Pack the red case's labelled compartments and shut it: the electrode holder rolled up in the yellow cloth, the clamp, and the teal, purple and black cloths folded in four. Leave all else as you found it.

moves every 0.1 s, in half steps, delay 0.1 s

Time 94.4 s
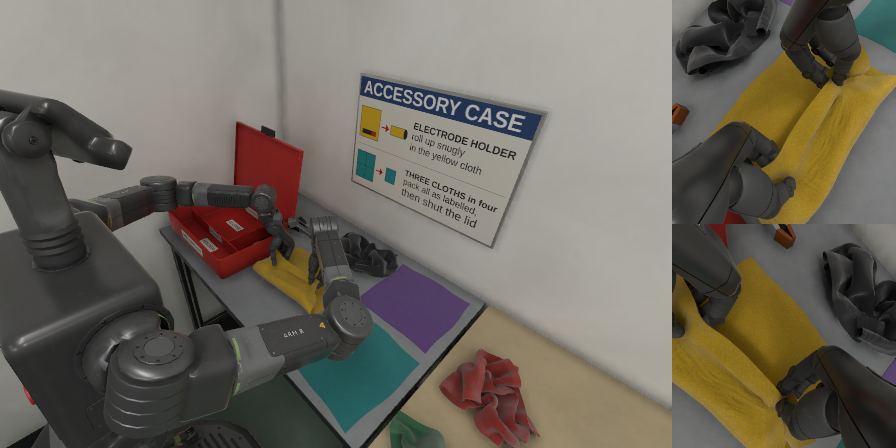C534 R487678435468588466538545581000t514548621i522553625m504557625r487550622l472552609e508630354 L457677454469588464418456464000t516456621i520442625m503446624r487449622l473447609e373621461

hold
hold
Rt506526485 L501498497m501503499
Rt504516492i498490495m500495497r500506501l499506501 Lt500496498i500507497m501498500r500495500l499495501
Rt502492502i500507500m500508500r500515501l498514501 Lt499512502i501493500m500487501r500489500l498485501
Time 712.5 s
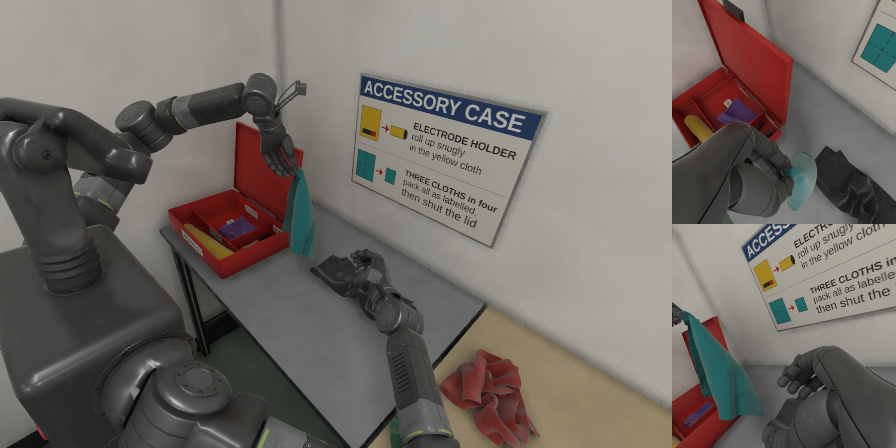C534 R513634403430541559553474581046t515516624i521578625m504577625r487578622l472580609e533627278 L475593453550585483537462415000t515454621i521444625m504447623r488450621l472448609e386567444

R516498518 L516498518 B487500500
R514496515e501502518 L512498516 B489500500
R512498516e503500517 L512498516 B490500500
R511498514 L508498514 B491500500
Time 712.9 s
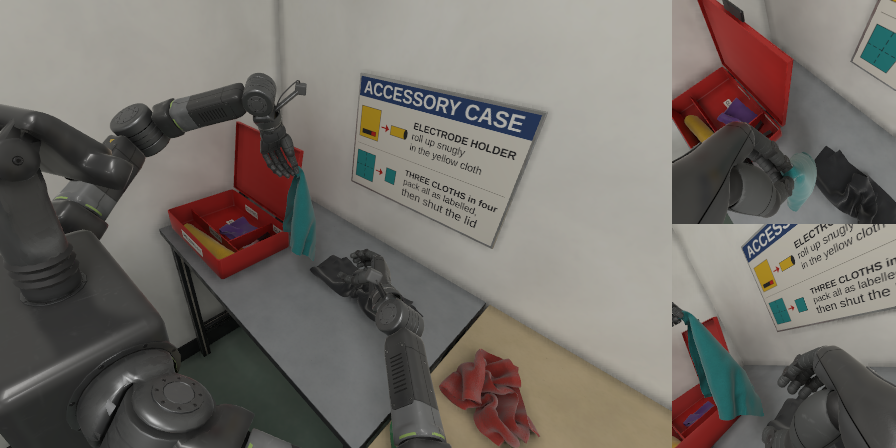C534 R513633403430541559553474581046t515516624i521578625m504577625r487578622l472580609e530629278 L475593453550585483537462415000t515454621i521444625m504447623r488450621l472448609e386567439

R508500509 L506498510 B493500500
R504496507 L504496507 B495500500
B497500500
R501498502 L501498502
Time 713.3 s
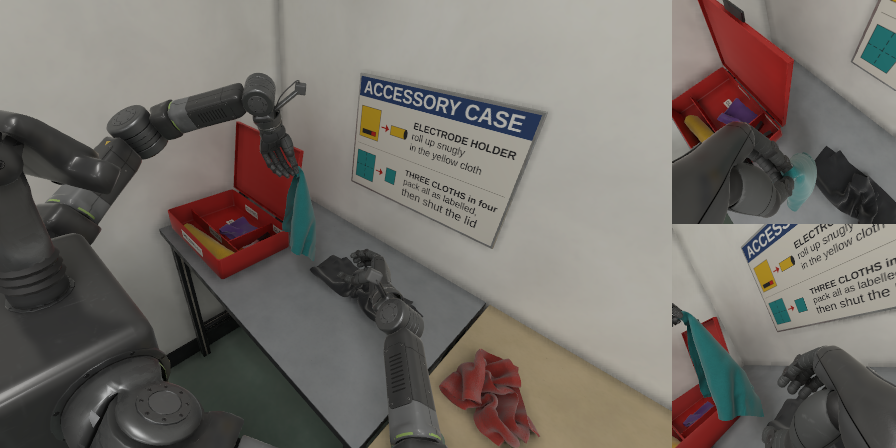C534 R513634403430541559553474581046t515516624i521578625m504577625r487578622l472580609e528629278 L475593453550585483537462415000t515454621i521444625m504447623r488450621l472448609e386567436

R500498500
L497498499
hold
hold
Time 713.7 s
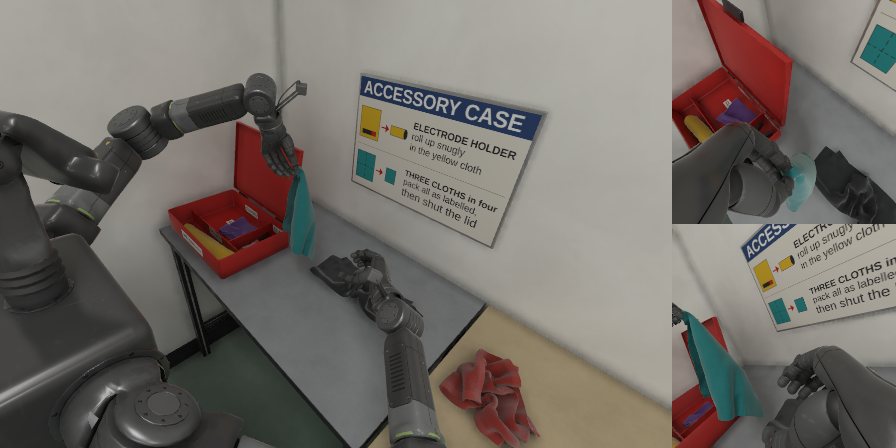C534 R513634404430541559553475581046t515516624i521578625m504577625r487578622l472580609e528629278 L476593453550585483537462415000t515454621i521444625m504447623r488450621l472448609e386567436

hold
hold
hold
R494498501500504500500 L501498497502498499500
